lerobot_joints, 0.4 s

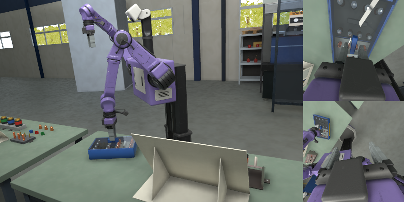R joints 170 40 55 88 35 -159 111, 354 -235 1441, 0 0 -100, 0 -100 0, 94. L joints 147 -13 15 129 15 -18 -11, 364 147 944, 0 0 -100, -42 -91 0, 34. Torso joints 833. Base. Camera 562 1370 1478, -33 -90 -27, -93 36 -8
{"right_j1.pos": 169.9, "right_j2.pos": 40.4, "right_j3.pos": 55.0, "right_j4.pos": 87.9, "right_j5.pos": 34.6, "right_j6.pos": -158.7, "right_j7.pos": 111.5, "right_grip.pos": 100, "left_j1.pos": 146.6, "left_j2.pos": -13.5, "left_j3.pos": 14.6, "left_j4.pos": 129.0, "left_j5.pos": 15.4, "left_j6.pos": -18.2, "left_j7.pos": -11.3, "left_grip.pos": 36, "t1.pos": 833.4, "forward.pos": 0.0, "left.pos": 0.0, "turn_left.pos": 0.0}

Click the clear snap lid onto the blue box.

{"right_j1.pos": 170.0, "right_j2.pos": 40.4, "right_j3.pos": 55.0, "right_j4.pos": 88.0, "right_j5.pos": 34.6, "right_j6.pos": -158.6, "right_j7.pos": 111.5, "right_grip.pos": 100, "left_j1.pos": 166.4, "left_j2.pos": -9.1, "left_j3.pos": 16.8, "left_j4.pos": 133.9, "left_j5.pos": 18.3, "left_j6.pos": -35.7, "left_j7.pos": -5.1, "left_grip.pos": 41, "t1.pos": 833.4, "forward.pos": 0.0, "left.pos": 0.0, "turn_left.pos": 0.0}
